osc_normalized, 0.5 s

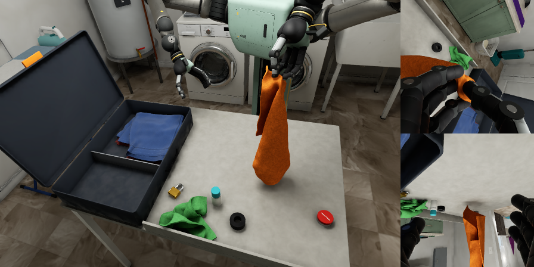R 481 -84 209, 19 69 -70, -96 26 0, 110, tips 0 -65 145, 23 63 147, 0 63 147, -23 63 147. L 565 331 466, 75 2 -66, 60 -43 67, 2, tips 0 3 144, 23 -13 143, 0 -16 149, -23 0 145. Base. Camera 1144 589 853, -50 -51 -70, -64 76 -10

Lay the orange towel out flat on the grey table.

[0.000, 0.000, 0.000, 0.000, 0.000, 0.000, -0.75, 0.000, 0.000, 0.000, 0.000, 0.000, 0.000, 0.000, 0.000, 0.000, 0.000, 0.000, 0.000, 0.018, -0.083, -0.002, 0.396, -0.008, -0.390, 1.00, 0.000, 0.000, 0.000, 0.000, 0.000, 0.000, 0.000, 0.000, 0.000, 0.000, 0.000, 0.000, 0.000, 0.000, 0.000]
